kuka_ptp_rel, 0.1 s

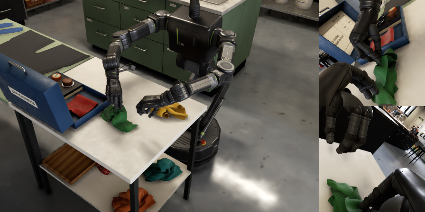R joints 93 11 -76 48 90 -45 -17, 733 10 84, 17 19 -97, 66 71 25, 0, tips 14 39 125, 27 48 125, 4 48 125, -10 43 56, -22 41 51. L joints 96 28 -78 43 125 -65 -61, 702 155 98, 10 -25 -96, -37 89 -27, 26, tips 15 -26 125, 23 -67 126, 7 -68 125, -10 -40 66, -21 -39 60. Torso joints 181. Base. Camera 1620 865 1044, -65 -45 -61, -59 81 3

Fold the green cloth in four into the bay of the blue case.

R: PTP_REL {A1 0.00, A2 -1.38, A3 1.96, A4 -3.80, A5 2.45, A6 -2.30, A7 -6.04}
L: PTP_REL {A1 -0.63, A2 -2.26, A3 0.85, A4 -2.83, A5 0.16, A6 -0.64, A7 -2.26}
L: GRIP(25.6)
